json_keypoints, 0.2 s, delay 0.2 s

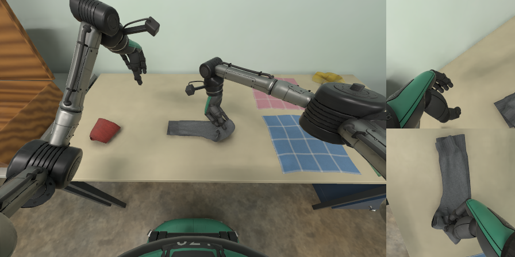R 482 -114 845, -63 -54 -56, 42 37 -83, 0, tips 15 39 125, 21 53 127, 2 49 125, -13 47 122, -28 49 109. L 585 182 1005, 0 1 -100, -100 -6 0, 51, tips 15 -14 124, 21 -79 125, 4 -80 125, -12 -80 121, -27 -82 109. Base. Head 0 45. Camera 135 0 1285, 61 0 -79, 0 -100 0
{"right": {"points": [557.1, -48.8, 912.2, 477.7, -117.6, 853.4, 486.0, -110.2, 836.8], "thumb": [15.3, 39.2, 125.3], "index": [21.3, 53.3, 126.5], "middle": [1.9, 48.9, 124.6], "ring": [-12.9, 46.8, 121.9], "little": [-27.7, 48.6, 109.3]}, "left": {"points": [585.0, 181.2, 1125.1, 549.3, 179.7, 1005.3, 619.8, 184.1, 1005.0], "thumb": [15.4, -13.9, 124.3], "index": [21.0, -79.3, 125.1], "middle": [3.9, -79.9, 125.3], "ring": [-12.5, -79.8, 121.4], "little": [-27.3, -81.8, 109.4]}, "base": [0.0, 0.0, 0.000], "head": [0.001, 0.786]}

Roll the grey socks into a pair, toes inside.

{"right": {"points": [571.7, -27.1, 887.1, 490.8, -105.9, 845.2, 496.9, -100.0, 827.1], "thumb": [22.2, 86.7, 96.2], "index": [18.4, 24.2, 112.0], "middle": [5.5, 37.2, 117.9], "ring": [-12.8, 47.5, 121.7], "little": [-27.5, 49.4, 109.2]}, "left": {"thumb": [15.2, -13.5, 124.4], "index": [21.1, -79.8, 125.4], "middle": [4.0, -80.6, 124.9], "little": [-27.2, -82.0, 109.3]}, "base": [0.0, -0.2, 0.000]}
